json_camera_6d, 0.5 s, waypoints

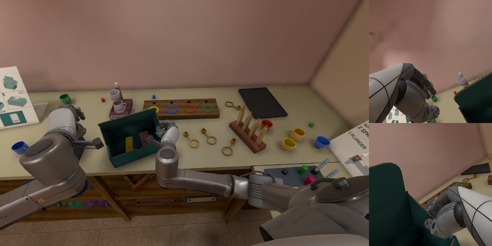R -115 21 751, -61 -15 78, 69 -59 42, 0, tips 19 51 131, 24 67 135, 7 64 134, -11 63 132. L -345 3 557, -21 16 97, 36 93 -8, 24, tips 15 -31 134, 25 -71 135, 6 -71 135, -11 -71 131. Base. Head -22 46. Camera 674, 0 -69 -72
{"right": {"position": [-0.115, 0.021, 0.751], "rotation": [-0.396, -0.790, -0.469, 0.686, -0.594, 0.421], "gripper": 0.000, "thumb": [0.019, 0.051, 0.131], "index": [0.024, 0.067, 0.135], "middle": [0.007, 0.064, 0.134], "ring": [-0.011, 0.063, 0.132]}, "left": {"position": [-0.345, 0.003, 0.557], "rotation": [0.909, -0.334, 0.248, 0.362, 0.929, -0.076], "gripper": 0.024, "thumb": [0.015, -0.031, 0.134], "index": [0.025, -0.071, 0.135], "middle": [0.006, -0.071, 0.135], "ring": [-0.011, -0.071, 0.131]}, "base": [0.000, 0.000, 0.000], "head": [-0.384, 0.802]}

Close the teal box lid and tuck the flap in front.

{"right": {"position": [-0.115, 0.022, 0.751], "rotation": [-0.398, -0.791, -0.465, 0.682, -0.594, 0.427], "gripper": 0.000, "thumb": [0.020, 0.063, 0.126], "index": [0.023, 0.059, 0.133], "middle": [0.007, 0.061, 0.133], "ring": [-0.011, 0.062, 0.132]}, "left": {"position": [-0.292, 0.005, 0.581], "rotation": [0.899, -0.348, 0.266, 0.371, 0.928, -0.041], "gripper": 0.015, "thumb": [0.015, -0.032, 0.134], "index": [0.025, -0.068, 0.135], "middle": [0.006, -0.068, 0.135], "ring": [-0.011, -0.070, 0.131]}, "base": [0.000, 0.000, -0.001], "head": [-0.384, 0.802]}
